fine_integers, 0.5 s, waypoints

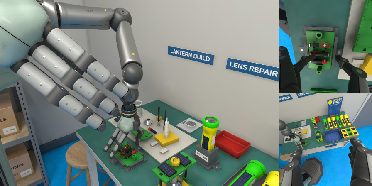R 456 -206 484, 53 43 -73, 60 -80 -3, 126, tips 0 -75 145, 23 74 147, 0 74 147, -23 74 147. L 419 210 46, -2 -1 -100, 72 69 -2, 55, tips 0 38 145, 23 -100 131, 0 -35 145, -23 -101 131. Base. Camera 569 -464 587, -14 90 -41, 99 14 -2
45589,-20598,48412,-25657,-8418,-9930,12610,0,-7529,14510,2303,7362,14674,0,7362,14674,-2303,7362,14674,41921,21003,4596,-12229,-28817,287,5470,0,3758,14500,2303,-10047,13111,0,-3482,14482,-2303,-10086,13079,0,0,0

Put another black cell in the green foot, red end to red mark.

45698,-20504,48405,-25669,-8427,-9927,12610,0,-7528,14510,2303,7361,14675,0,7361,14675,-2303,7361,14675,42002,21193,5215,-12147,-28926,84,5633,0,3754,14504,2303,-10382,12780,0,-3675,14728,-2303,-10316,12855,12,-10,-2
